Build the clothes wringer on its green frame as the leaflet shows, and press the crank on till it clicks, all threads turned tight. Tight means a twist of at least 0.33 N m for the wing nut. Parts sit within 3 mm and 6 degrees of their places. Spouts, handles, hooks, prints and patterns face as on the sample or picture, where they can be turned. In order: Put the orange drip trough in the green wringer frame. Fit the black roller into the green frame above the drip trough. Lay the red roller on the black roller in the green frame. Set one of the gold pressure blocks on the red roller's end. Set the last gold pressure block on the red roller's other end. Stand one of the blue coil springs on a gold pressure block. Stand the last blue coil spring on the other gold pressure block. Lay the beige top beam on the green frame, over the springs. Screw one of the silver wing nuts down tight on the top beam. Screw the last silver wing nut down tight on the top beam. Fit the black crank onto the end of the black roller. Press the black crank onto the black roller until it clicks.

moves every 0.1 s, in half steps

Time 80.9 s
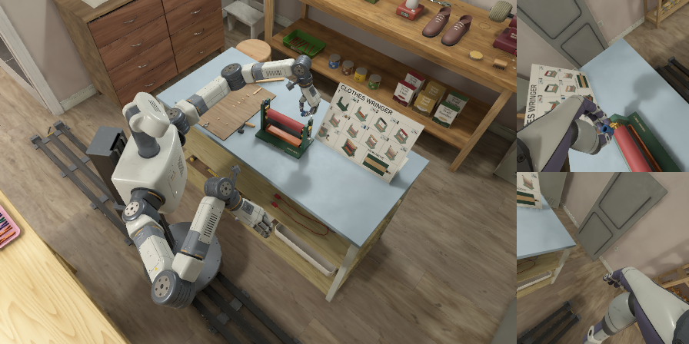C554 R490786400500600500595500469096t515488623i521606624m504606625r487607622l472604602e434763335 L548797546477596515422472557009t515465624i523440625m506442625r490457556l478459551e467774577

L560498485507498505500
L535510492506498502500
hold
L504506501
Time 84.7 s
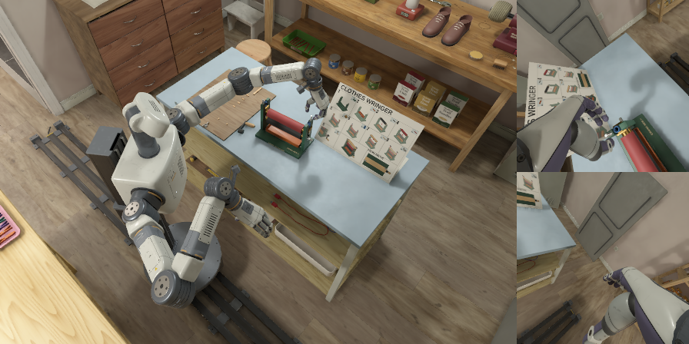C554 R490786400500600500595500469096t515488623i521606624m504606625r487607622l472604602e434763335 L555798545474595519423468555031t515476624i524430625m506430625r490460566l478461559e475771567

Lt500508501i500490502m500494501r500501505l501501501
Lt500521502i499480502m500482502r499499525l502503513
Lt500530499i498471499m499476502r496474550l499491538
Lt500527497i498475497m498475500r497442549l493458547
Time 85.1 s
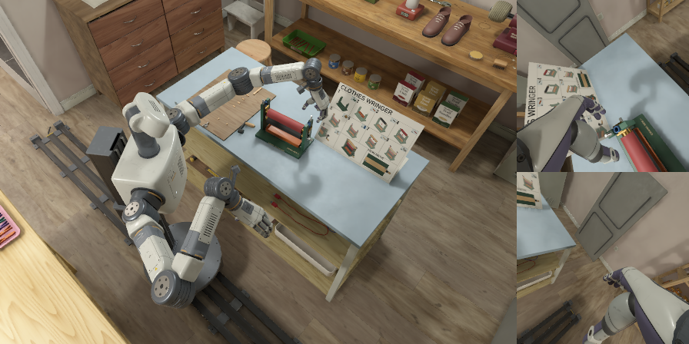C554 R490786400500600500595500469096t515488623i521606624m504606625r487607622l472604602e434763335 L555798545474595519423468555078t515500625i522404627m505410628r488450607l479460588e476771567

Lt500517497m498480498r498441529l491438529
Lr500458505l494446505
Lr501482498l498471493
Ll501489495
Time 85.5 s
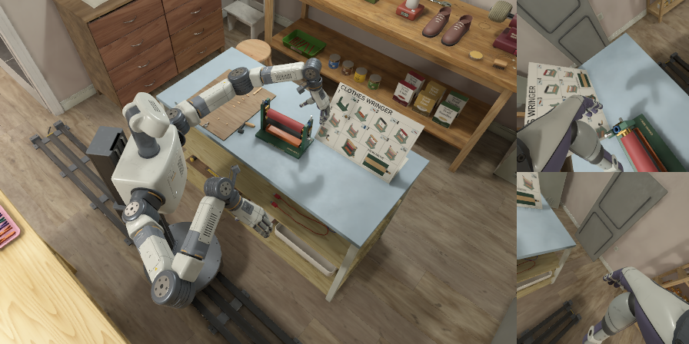C554 R490786400500600500595500469096t515488623i521606624m504606625r487607622l472604602e434763335 L555798545474595519423468555096t515512623i522395624m504395626r487396622l471399604e476771567

Lm500499500r500497499l501496498
L497498507500496500500t500489501i499514501m500511500r500511500l501508504
L492494520500490500500t500488501
L483488545499480497500t500492501i500507500m500511500r500511500l500509504
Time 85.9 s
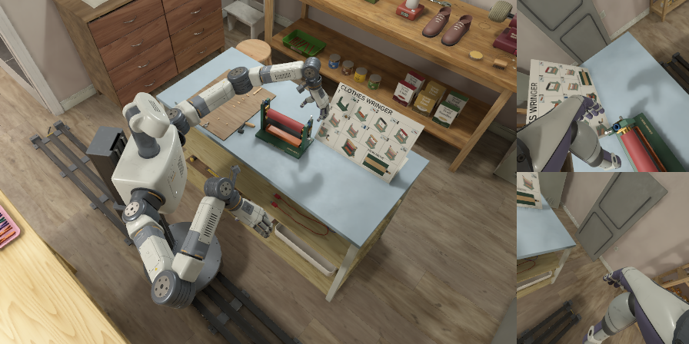C554 R490786400500600500595500469096t515488623i521606624m504606625r487607622l472604602e434763335 L554798547473595518421468551081t515502624i521408626m504404626r488404622l472404606e475771568

L472480571498468495500t500495500i500502500r500504500l500503502
L460476596498454493500m500500499r500503500l500502501
L450478616499444491500t500492501i500504501m500499500
L447486625500440489500t500498500i500501500m500501500
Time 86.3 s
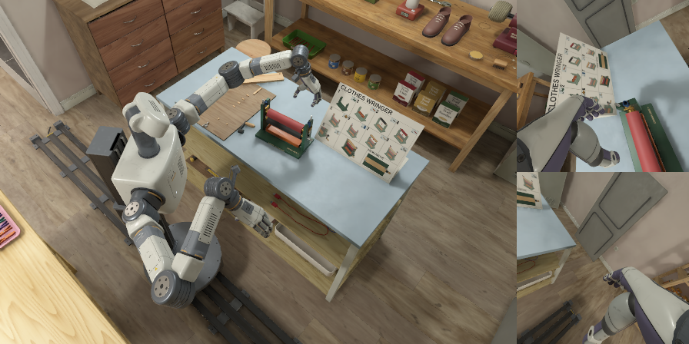C554 R490786400500600500595500469096t515488623i521606624m504606625r487607622l472604602e434763335 L546794565474596508407473524074t515496625i521409626m504406625r488408622l472407608e465772579

L445496631500436489500t500494500i500502500m500503500e413510569
L445510629502436490500t500501500i500498500m500501500
L445524629504436491500t500502500i500499500m500501500
L447538625504438491500
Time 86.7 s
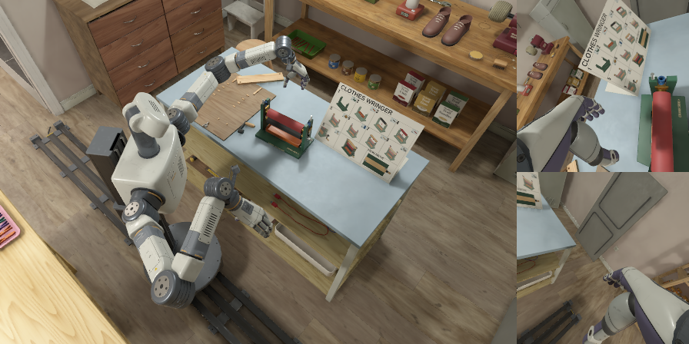C554 R490786400500600500595500469096t515488623i521606624m504606625r487607622l472604602e434763335 L536796590480598499404480483073t515496625i521409626m504408625r488408622l472407608e449775592

L448548621506438491500
L447556619506438491500
L448560617506440491500
L449560615506440491500
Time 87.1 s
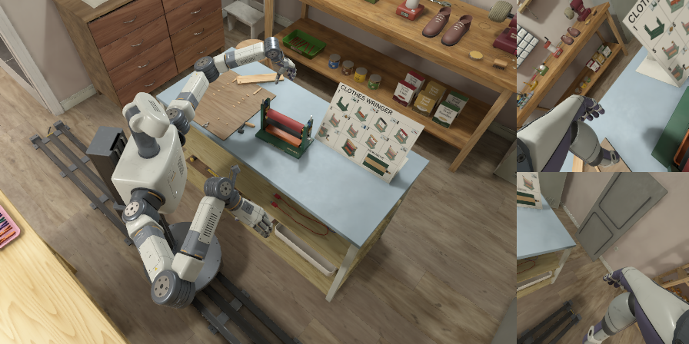C554 R490786400500600500595500469096t515488623i521606624m504606625r487607622l472604602e434763335 L526807613487599495418486445074t515497625i521409626m504408625r488408622l472407608e435781598

L450562616507440492500
L450562616507440494500
L450562616508440497500
L450560616510440497500
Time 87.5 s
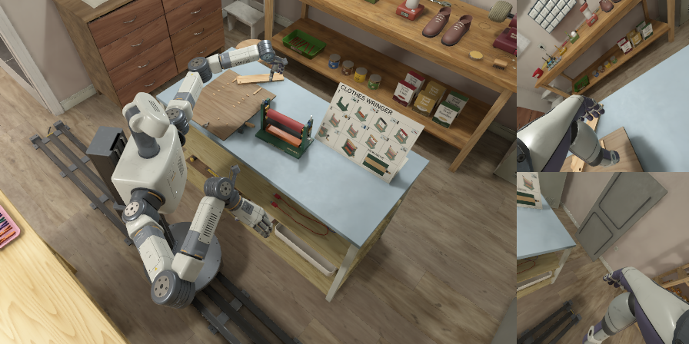C554 R490786400500600500595500469096t515488623i521606624m504606625r487607622l472604602e434763335 L516819635492600496446492416074t515497625i521409626m504408625r488408622l472407608e426783601

L452560612511440498500
L451562614511438498500
L451562614511440500500
L453562610511442500500
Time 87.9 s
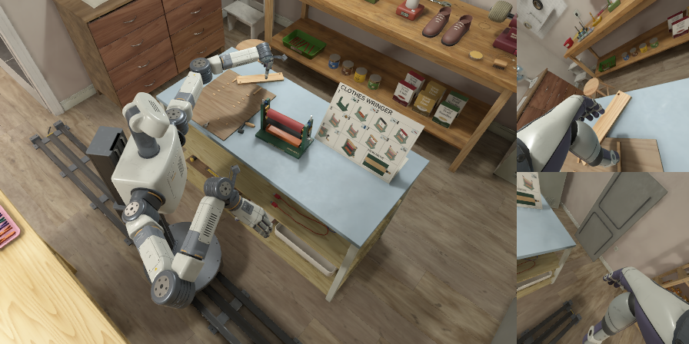C554 R490786400500600500595500469096t515488623i521606624m504606625r487607622l472604602e434763335 L506831657494600499483498401074t515497625i521409626m504408625r488408622l472407608e427784600

L456562603511446500500
L463560589511452500500
L471556575509460499500e571512476
L480550550506472500500
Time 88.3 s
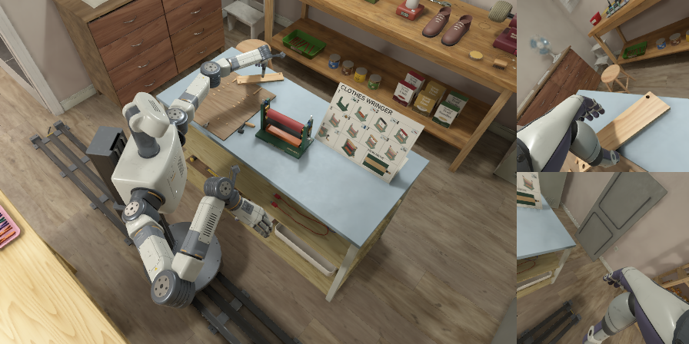C554 R490786400500600500595500469096t515488623i521606624m504606625r487607622l472604602e434763335 L499842674494600503514504401074t515497625i521409626m504408625r488408622l472407608e438787597

L489542528504484500500
L496532511
L499516504500498500500
hold
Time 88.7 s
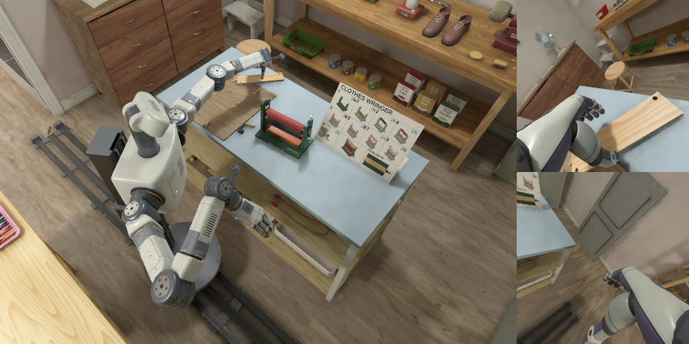C554 R490786400500600500595500469096t515488623i521606624m504606625r487607622l472604602e434763335 L498847677494600504519505402074t515497625i521409626m504408625r488408622l472407608e444789594

hold
hold
hold
L500514500
L500528500
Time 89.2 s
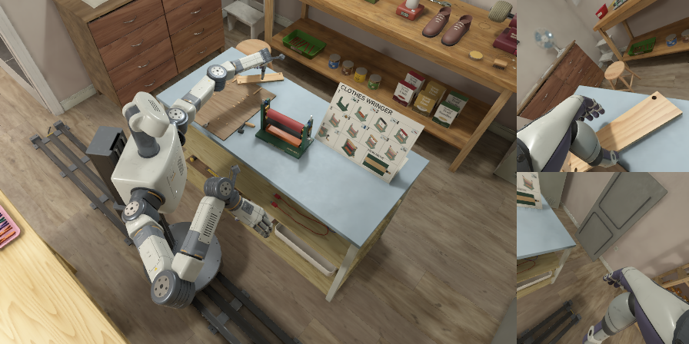C554 R490786400500600500595500469096t515488623i521606624m504606625r487607622l472604602e434763335 L498849677494600504519505402074t515497625i521409626m504408625r488408622l472407608e445789594

L500540500502500501500
L500542500t500497500i500503500m500505500r500504500l500505501
L498540499
L500534500t500497500m500505500r500504500l500506501
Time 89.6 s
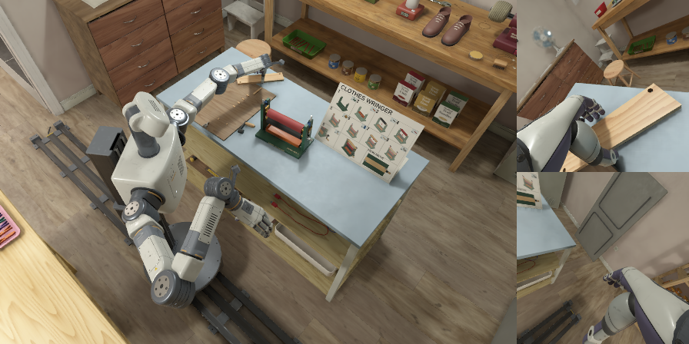C554 R490786400500600500595500469096t515488623i521606624m504606625r487607622l472604602e434763335 L498856677493600505519506402068t515495625i521411626m504413625r488411622l472412609e447793593

L500520500t500497500i500503500m500505500r500504500l500506500
Lt500497500m500505500r500504500l500506500
Lt500497500i500503500m500505500r500504500l500505500
Lt500497500i500503500m500505500r500505500l500506500
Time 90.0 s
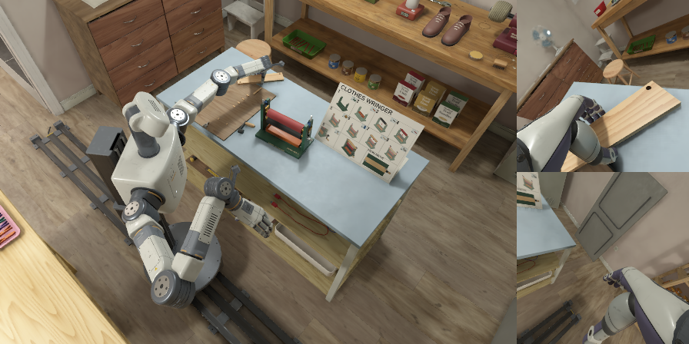C554 R490786400500600500595500469096t515488623i521606624m504606625r487607622l472604602e434763335 L498858677493600505519506402061t515492625i521414626m504418625r488416622l472419609e448794592

Lt500497500i500503500m500505500r500505500l500506500
Lt500497500i500503500m500501500r500505500l500506500
Lt500501500i500504500m500499500r500505500l500506500
Lr500501500l500506500
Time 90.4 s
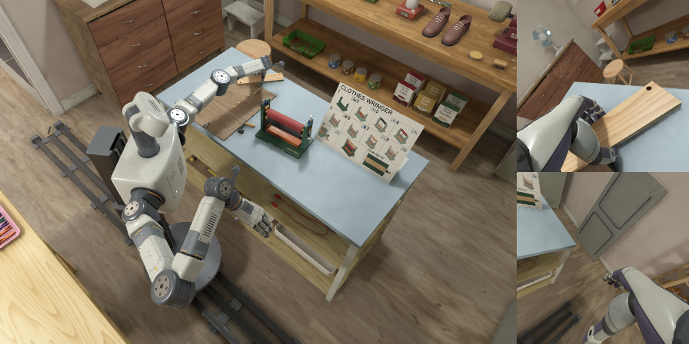C554 R490786400500600500595500469096t515488623i521606624m504606625r487607622l472604602e434763335 L498858677493600505519506402058t515492625i521419626m504419626r488421622l472427609e448794592

Li500504500l500505500
Li500505500l500505500
Li500506500l500505500
Lt500495500i500502500m500502500r500501499l500492500
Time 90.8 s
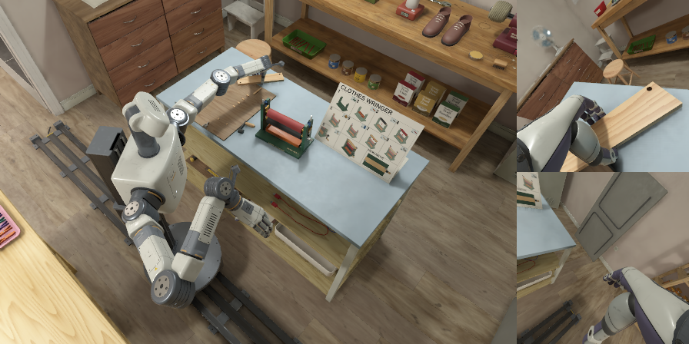C554 R490786400500600500595500469096t515488623i521606624m504606625r487607622l472604602e434763335 L498858677493600505519506402058t515493625i521422626m504419626r488421622l472433609e448794592

Lt501485499i500505499m500504499r500502499
Lt501476497i500509498m500506498r500503499
Lt501476497i500512498m500505499r500503500
L500492500t501475497i500515498m500508499l501502500
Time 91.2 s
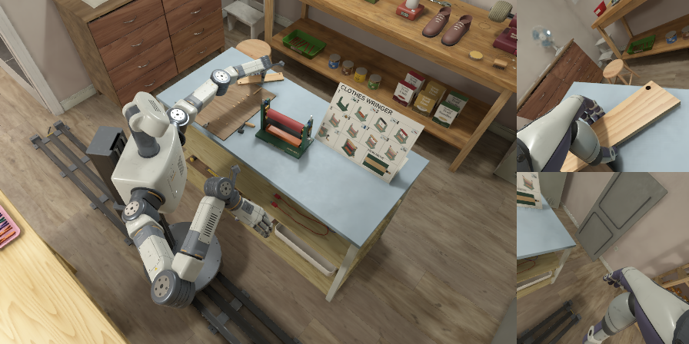C554 R490786400500600500595500469096t515488623i521606624m504606625r487607622l472604602e434763335 L498858677493600505519506402054t516490624i521421626m504421625r488421621l472423609e448794592

L500476500i500516498
L501454492500502500500r500504500l500503500
L504432478500504500500t500475496
L510420457498508499500
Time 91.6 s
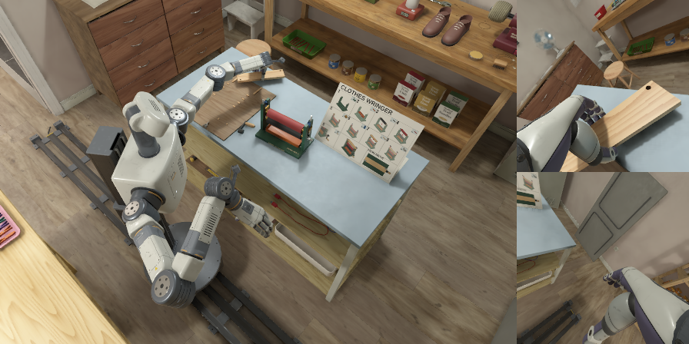C554 R490786400500600500595500469096t515488623i521606624m504606625r487607622l472604602e434763335 L499849674493600505517506402054t516490625i521422626m504422625r487422622l472426609e443790595

L519418430498514499500
L523424413498520499500
L525430402498522499500
L525434402496520499500
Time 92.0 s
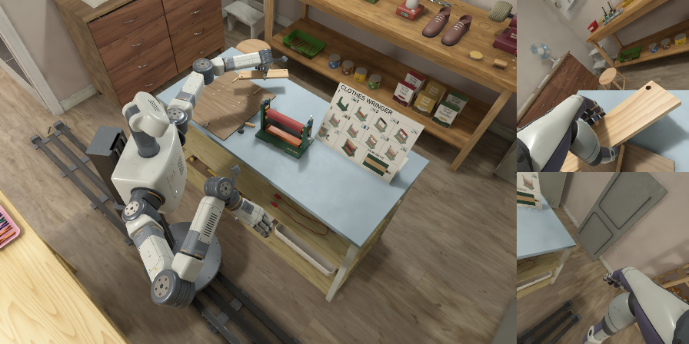C554 R490786400500600500595500469096t515488623i521606624m504606625r487607622l472604602e434763335 L503834658495600505505505400054t516490625i521422626m504422625r487422622l472426609e430785600

L527436399496520499500
L526436401496522499500
L527436397496522499500
L527436399498522499500
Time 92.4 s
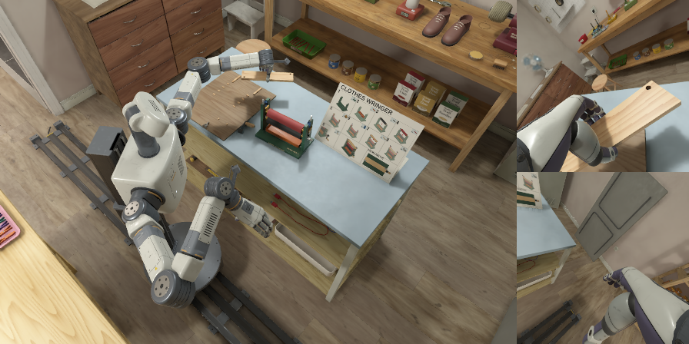C554 R490786400500600500595500469096t515488623i521606624m504606625r487607622l472604602e434763335 L508822638497600504491504400054t516490625i521422626m504422625r487422622l472426609e425783601

L529436399498522499500
L529436399496522499500
L529436399496522500500
L527436399496522500500
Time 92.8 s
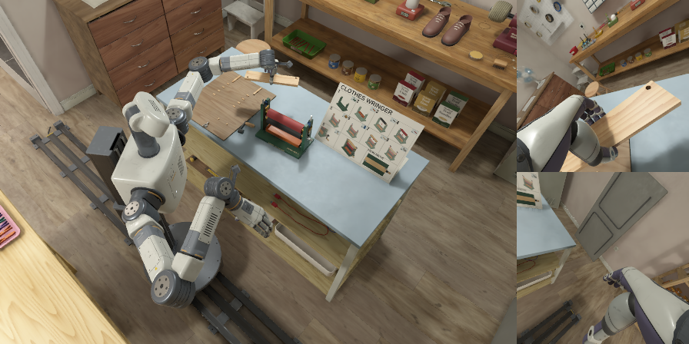C554 R490786400500600500595500469096t515488623i521606624m504606625r487607622l472604602e434763335 L514810619498600503477503403054t516490625i521422626m504422625r487422622l472426609e427783600

L527436399498522499500
Re499500502 L527440399498520499500e537486489
L528446395498522499500
L529450393496522499500
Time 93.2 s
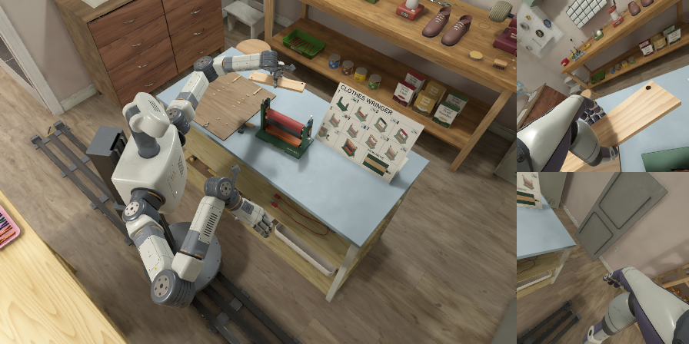C554 R490786400500600500595500469096t515488623i521606624m504606625r487607622l472604602e434763335 L519798599499600503463502407054t516490625i521422626m504422625r487422622l472426609e434780598

L530462389496522499500
L530476389498522499500
L532492386497522501500
L530506389497520501500
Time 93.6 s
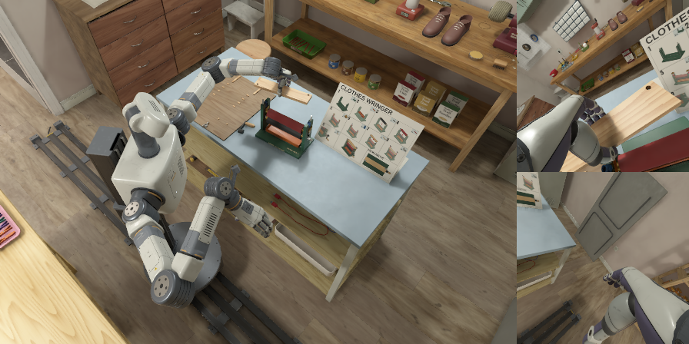C554 R490786400500600500595500469096t515488623i521606624m504606625r487607622l472604602e434763335 L525795577500600501450501414054t516490625i521422626m504422625r487422622l472426609e444778594

L527518397498518499500e544490476
L521526420498516499500
L511530451
L504524478498504499500
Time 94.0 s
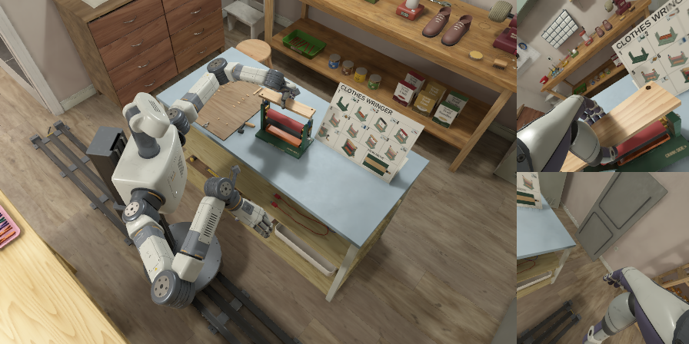C554 R490786400500600500595500469096t515488623i521606624m504606625r487607622l472604602e434763335 L529800563500600501443500418054t516490625i521422626m504422625r487422622l472426609e450777591

L501514492
hold
hold
L500498500t499475496i499515497r501504499
hold
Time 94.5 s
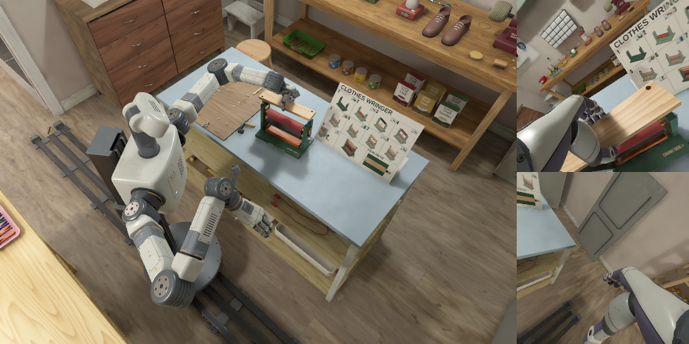C554 R490786400500600500595500469096t515488623i521606624m504606625r487607622l472604602e434763335 L529801563500600500442500418054t515490625i521422626m504422625r488422622l472426609e451778591

L501506503502502501500
L504514501504504501500
L502518501504504501500
L502518501
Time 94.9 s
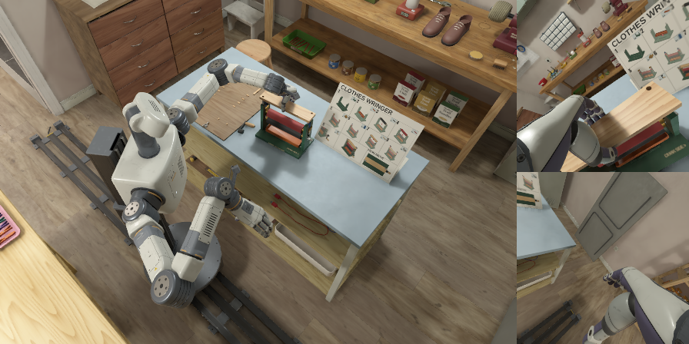C554 R490786400500600500595500469096t515488623i521606624m504606625r487607622l472604602e434763335 L529803563500600502441501420054t515491624i521422626m504422625r488422621l472426609e451778591

L500518500
L500520500
L498524499
L500528500
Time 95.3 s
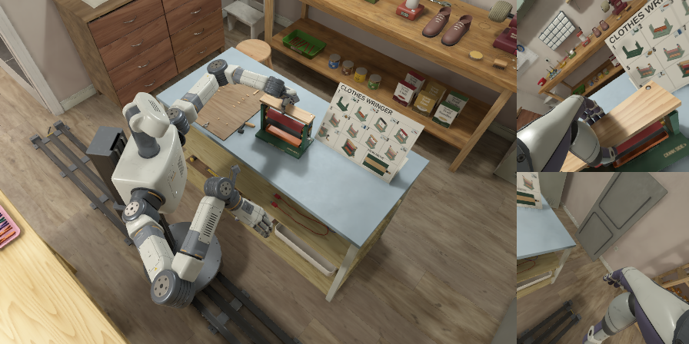C554 R490786400500600500595500469096t515488623i521606624m504606625r487607622l472604602e434763335 L529808563500600502441501420054t515491624i520422626m504422625r488422621l472426609e450779591

L500526500
L500518500
L498508499
hold
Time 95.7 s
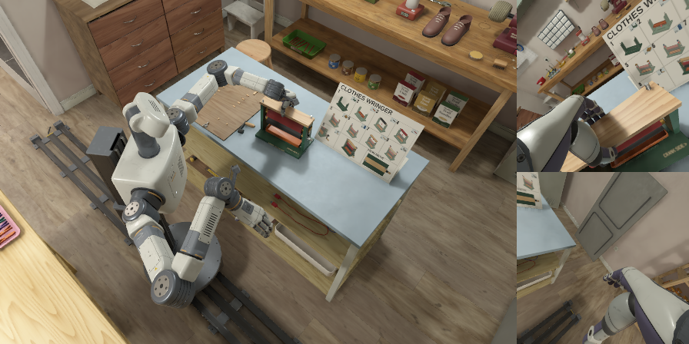C554 R490786400500600500595500469096t515488623i521606624m504606625r487607622l472604602e434763335 L529811563500600502441501420054t515491624i521422626m504422625r488422621l472426609e449780592

hold
L500500500
hold
Lt500487499i500507499m500503499r500502500
L500498500t500499500i500500501m500500501r500500501
Lt500502500i500498500m500498500r500498500l500498500
Lt500504500i500496500m500496500r500496500l500495500
Lt500509499i500488499m500488499r500488499l500486500
L500498500t500508500r500489500l500483499
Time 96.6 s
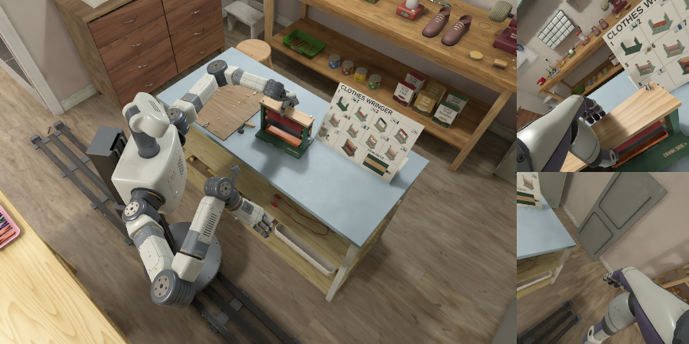C554 R490786400500600500595500469096t515488623i521606624m504606625r487607622l472604602e434763335 L529811563499600502441501420070t515498624i521413626m504413625r488413622l472416610e449780592

L500490500t500502500
L500478500
L500458500t500497500
L500436500
